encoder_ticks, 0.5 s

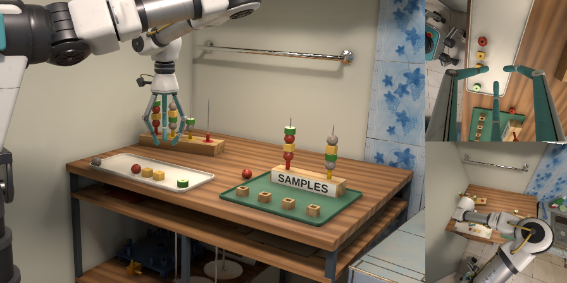R joints 57 118 -73 130 92 -68 103, 262 -579 107, 0 0 -100, 3 -100 0, 40, tips 0 -26 200, 23 13 199, -23 13 199. Torso joints 329. Base. Camera -1031 156 501, 79 -56 -26, -57 -82 2
2700,3388,1213,3527,3093,1273,3218,40,0,-26,200,23,13,199,-23,13,199,329,0,0,2048

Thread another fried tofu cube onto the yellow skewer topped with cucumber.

2672,3430,1120,3633,2997,1372,3423,40,0,-26,200,23,13,199,-23,13,199,329,0,0,2048
